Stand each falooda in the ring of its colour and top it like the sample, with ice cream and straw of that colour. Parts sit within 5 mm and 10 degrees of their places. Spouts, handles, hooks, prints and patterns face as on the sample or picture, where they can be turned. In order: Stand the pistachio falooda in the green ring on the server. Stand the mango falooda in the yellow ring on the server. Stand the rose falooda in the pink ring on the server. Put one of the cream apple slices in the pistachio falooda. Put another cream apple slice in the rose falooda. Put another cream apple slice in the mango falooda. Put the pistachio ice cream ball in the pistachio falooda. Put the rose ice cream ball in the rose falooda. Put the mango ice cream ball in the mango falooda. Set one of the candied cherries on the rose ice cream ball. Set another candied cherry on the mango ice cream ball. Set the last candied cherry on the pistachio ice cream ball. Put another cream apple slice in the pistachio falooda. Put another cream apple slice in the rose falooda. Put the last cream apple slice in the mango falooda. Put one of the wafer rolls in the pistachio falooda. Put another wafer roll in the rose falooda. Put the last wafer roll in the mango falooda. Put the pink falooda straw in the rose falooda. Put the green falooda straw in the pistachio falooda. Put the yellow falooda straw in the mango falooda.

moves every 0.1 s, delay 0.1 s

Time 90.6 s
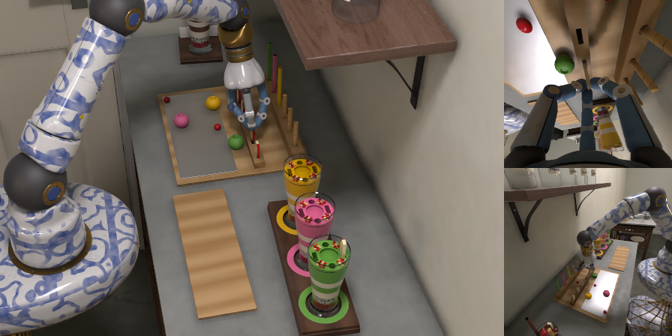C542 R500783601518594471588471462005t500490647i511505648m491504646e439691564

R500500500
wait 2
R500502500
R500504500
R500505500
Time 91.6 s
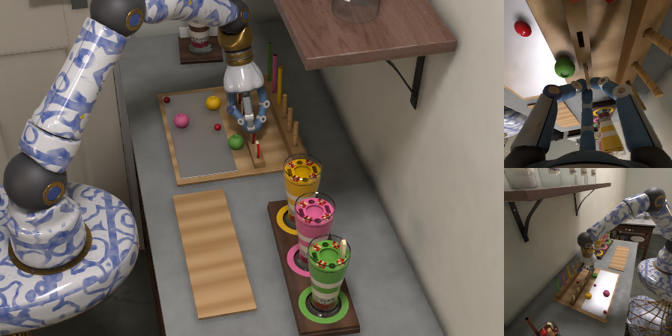C542 R500786601518594471588471461005t500490647i511505648m491504646e440692565

hold
hold
R500503500
R500506501
R500505501
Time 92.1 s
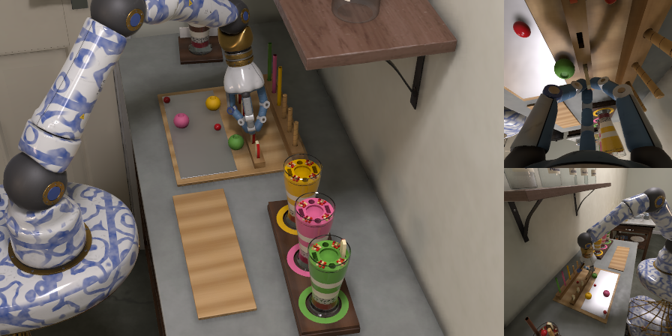C542 R500787601518594471588471461005t500490647i511505648m491504646e440692565

R500502500
hold
R500500500
R500500500
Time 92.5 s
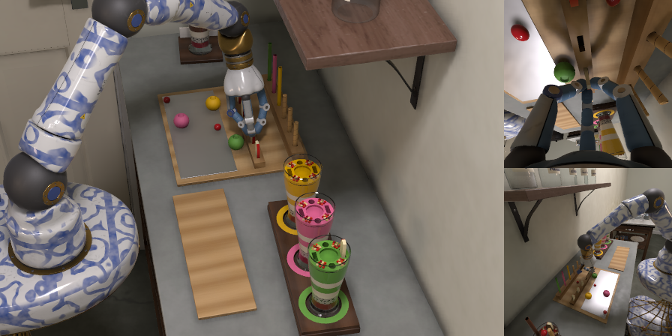C542 R500788602518594471588471461005t500490647i511505648m491504646e440693566

hold
hold
R500501500
hold
R500501500
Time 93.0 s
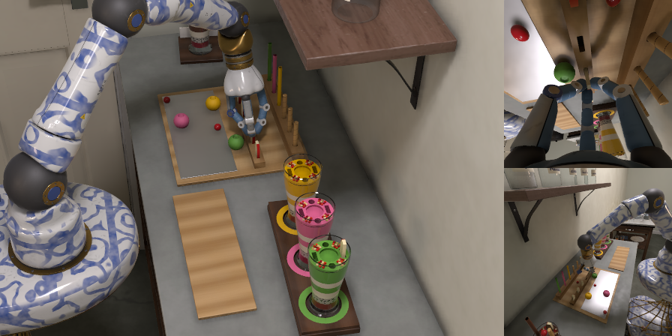C542 R500788602518594471588471461005t500490647i511505648m491504646e440693566

hold
hold
Rt500497500i501501500m498501500
hold
hold
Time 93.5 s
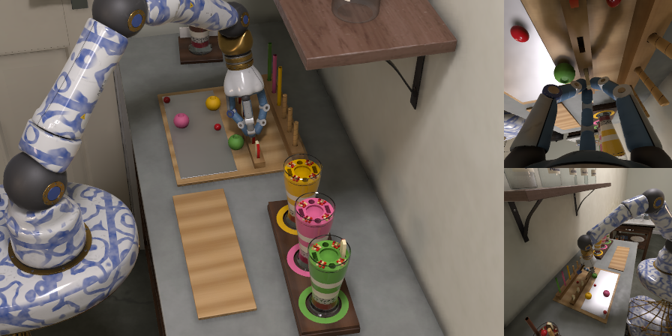C542 R500789602518594471588471461007t500489647i511506648m490504646e440693566

Rt500497500
Rt500497500i500501500
hold
Rt500497500m501501501
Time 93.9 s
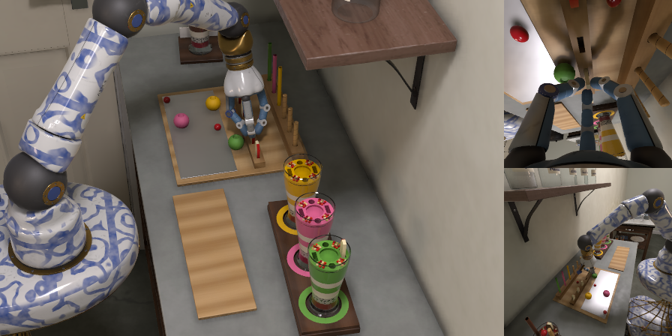C542 R500789602518594471588471461010t500485647i512506648m489505646e440693566

hold
Rt500497499
hold
Rt500497500
Rt500496500
R500498500t500496501
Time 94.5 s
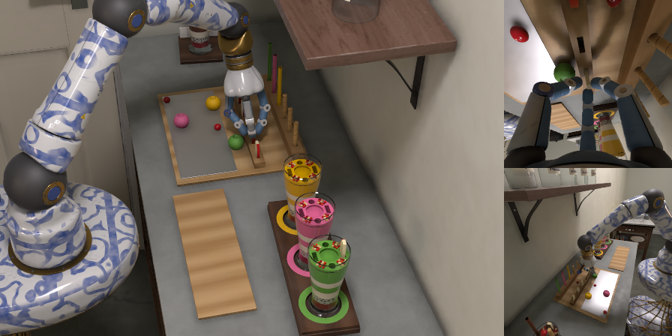C542 R500789602518594471588471461013t500482646i512507648m490506647e440693566

R500490499500499500500t500497500
R500483498500497500500
R499482494500491501500
R498486490501484501500
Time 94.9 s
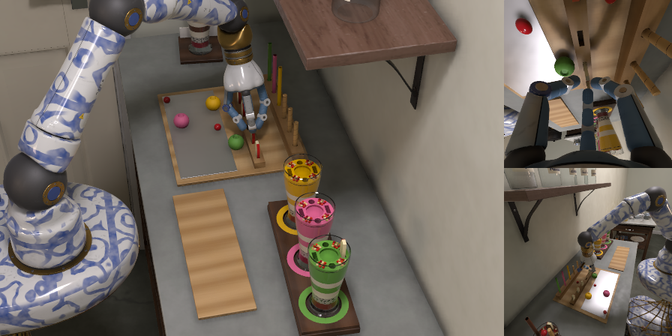C542 R500784601519594472589471465016t500477647i512507648m490506647e439691564

R498489488502477501500
R498490488502472502500
R498492489501470503500
R498493490501469503500
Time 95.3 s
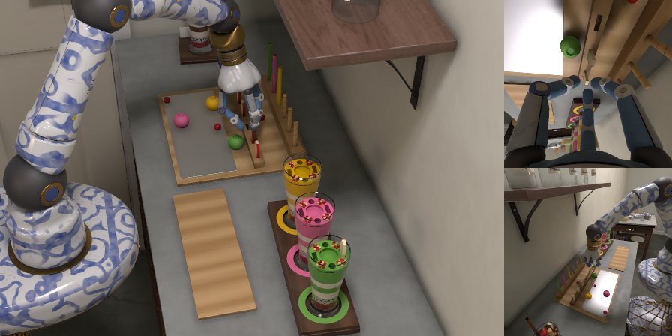C542 R500779596525595482597474499016t500477647i512507648m490506647e435684555

R498494491501468503500
R498493492501468503500
R499493493501468503500
R499492493501469503500
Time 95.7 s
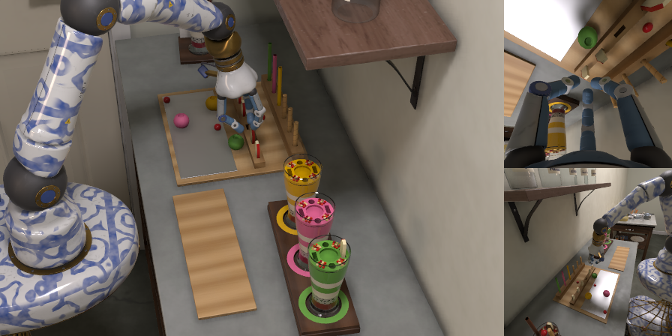C542 R499776593527596496587478544016t500477647i512507648m490506647e432678545

R498492493500469503500
R498491495499468503500
R498491497499468503500
R498491499499468503500
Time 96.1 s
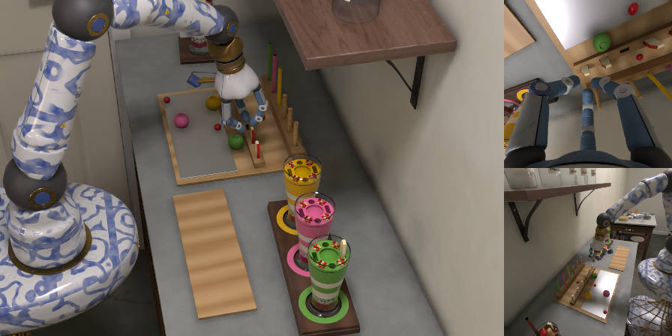C542 R498773591522597507558482580016t500477647i512507648m490506647e430676538

R498491501498468503500
R498492503498468503500
R499493505498468502500
R499494507498468502500
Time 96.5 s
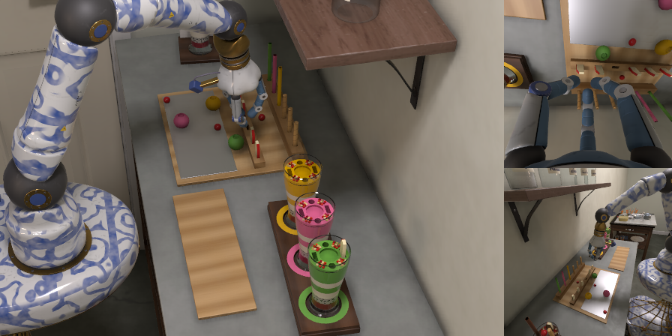C542 R497769592513598512515486598016t500477647i512507648m490506647e432676534

R500496509498468502500
R501498510498468502500
R501499510497468501500
R501501509497469500500
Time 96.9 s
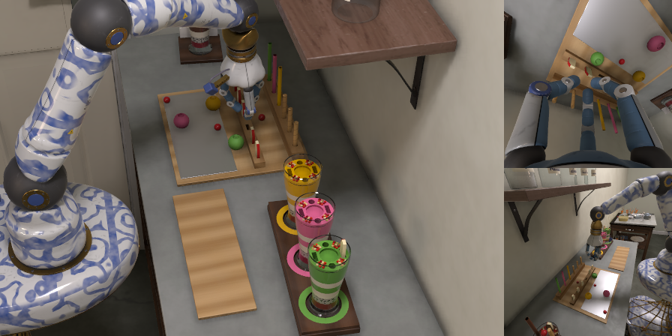C542 R497768595504599512467490594016t500477647i512507648m490506647e438678534

R501504509498469500500
R502505508498468500500
R502506507497469499500
R501508506497469499500
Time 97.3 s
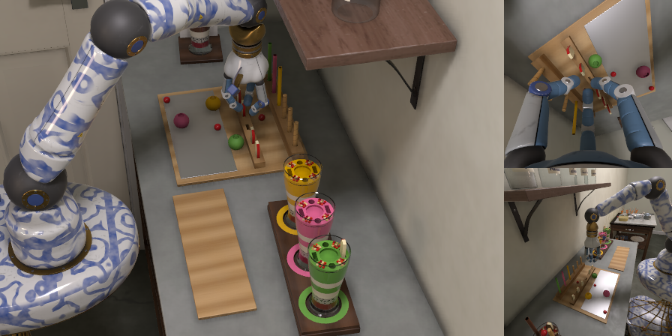C542 R497770599499600508427493568016t500477647i512507648m490506647e445682535

R501508505498468499500
R502509503498468498500
R502510503498469498500
R501511503498469498500
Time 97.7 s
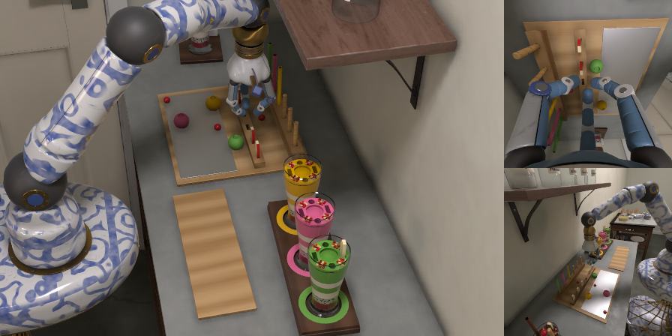C542 R498774601498600503404497527016t500477647i512507648m490506647e451687537

R502513502498470498500
R502515502499473498500
R502518501500481498500
R502519501500489499500
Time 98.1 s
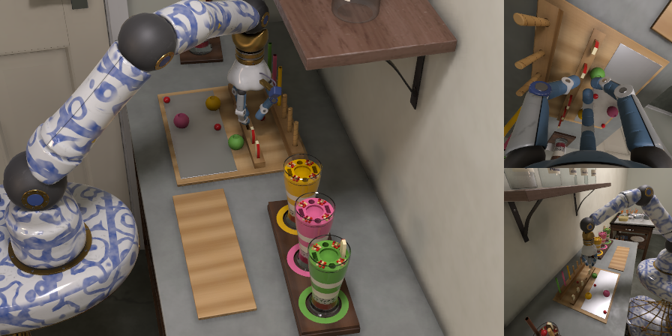C542 R499780602500600500401500485016t500477647i512507648m490506647e455690538

R501513501500495499500
R501506500
hold
hold
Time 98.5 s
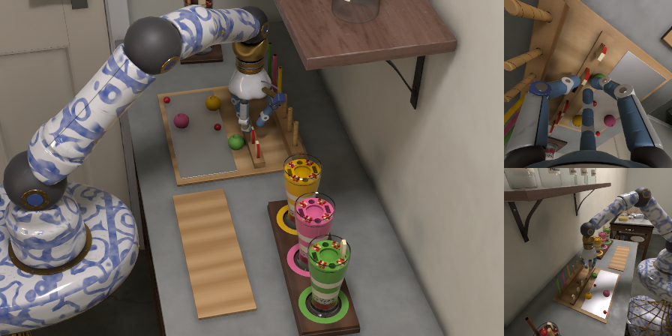C542 R499785602501600500403501478016t500477647i512507648m490506647e457692538

hold
R500505500
R500511500500499500500
R501512500
R501509500
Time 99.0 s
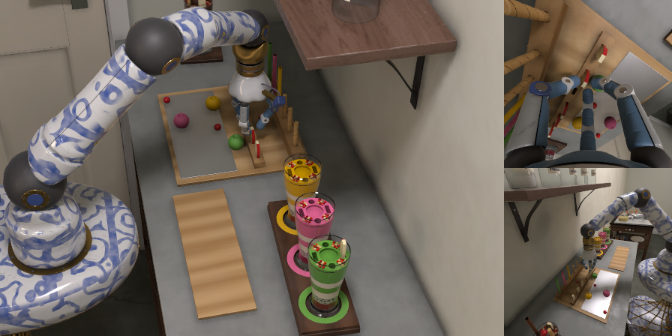C542 R499787602501600500403501477016t500477647i512507648m490506647e458693538

R501506500
hold
hold
hold
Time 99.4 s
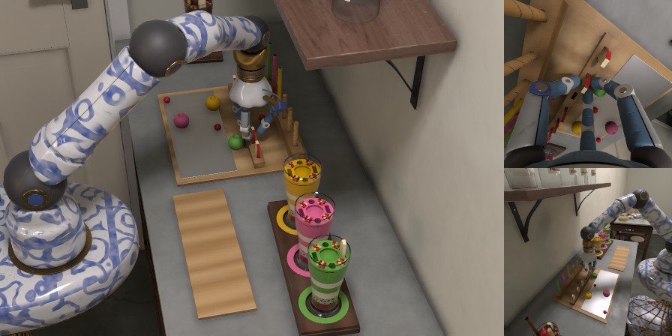C542 R500790602501600500403501477016t500477647i512507648m490506647e459694539

Rt500503500i497498498m502499499
Ri497498499m502499500
Rt500503500
Rt500503500
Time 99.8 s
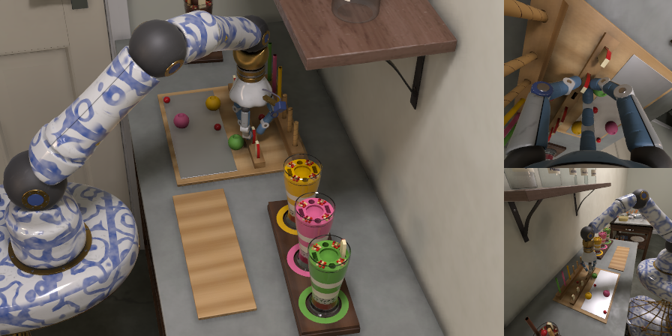C542 R500790602501600500403501477011t500480647i509506647m491505647e459694539

Rt500503500
Rt500503500
Rt500503500
Rt500503500
Rt500504500
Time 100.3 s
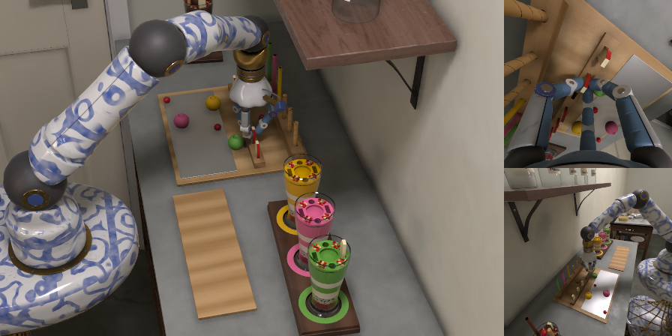C542 R500790602501600500403501477008t500484647i509505647m492505647e459694539

hold
Rt500503500i500499499m499500500
Rt500504500m498500500
R500498500t500504499m497500500
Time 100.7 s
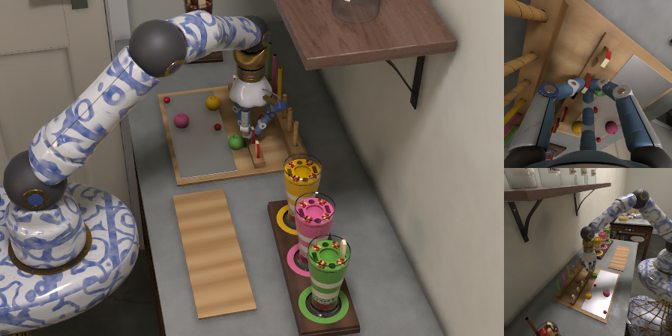C542 R500790602501600500403501477007t500486647i509506647m492505647e459694539

R500491500i500498499
R499482499i499497499m499498499
R499473494500502500500i499496499m501497499
R499466488500506500500
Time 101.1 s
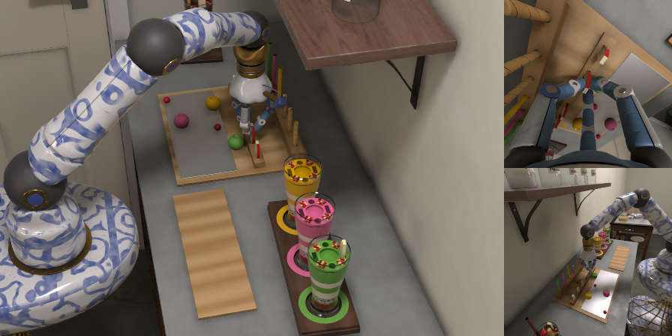C542 R500786602501600500403501477008t500487647i509506647m489506647e458693538

R498461479500516501500
R498460471500525501500
R498467470501530502500
R499475472501532502500
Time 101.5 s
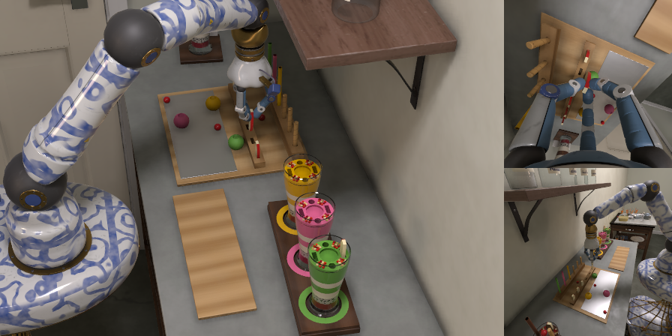C542 R499770593501600501400501499007t500487647i509505647m490506647e449684532

R501480473502532502500
R501482473503532502500
R501484472503532502500
R502487471504532502500
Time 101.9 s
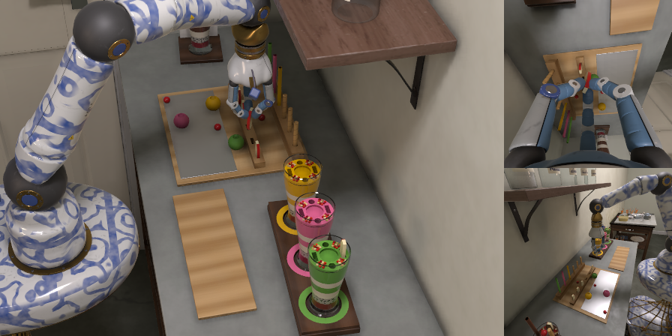C542 R499760581500600505411498546007t500487647i509505647m490506647e439678527

R504488471505531501500
R505490471505531501500
R506491471505531501500
R508491471505531501500
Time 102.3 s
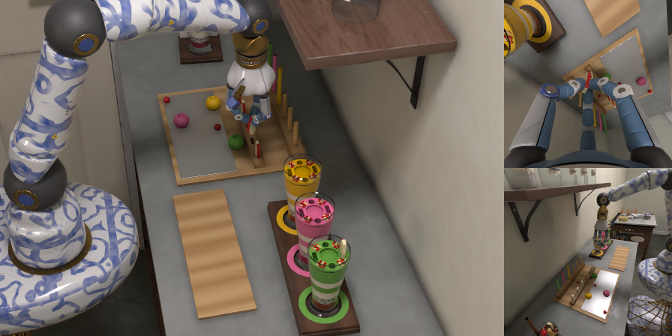C542 R500755569502599512443491582007t500487647i509505647m490506647e429674523

R510491471505531501500
R511490472505531501500
R512489473505532501500
R513489474505532501500
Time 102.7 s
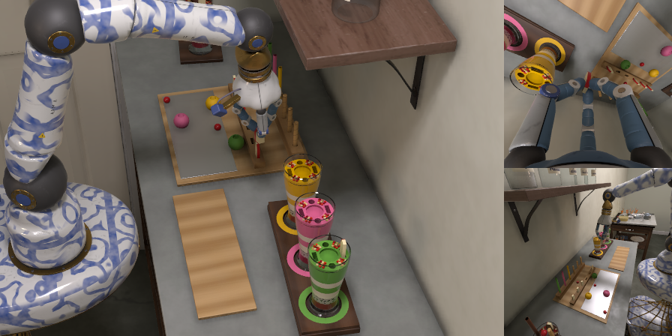C542 R504751558508598518482484597007t500487647i509505647m490506647e423672521

R515490475505531500500
R516490475505531500500
R515490475504531500500
R516490475504532499500
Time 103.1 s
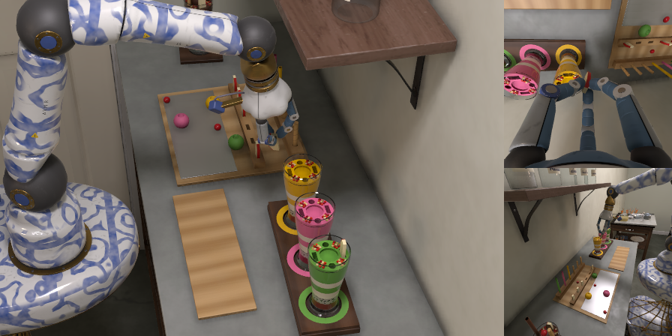C542 R511746545517596520534475591007t500487647i509505647m490506647e421671520

R516491476504532498500
R516493475504532498500
R516495473503531497500
R517498470503531496500
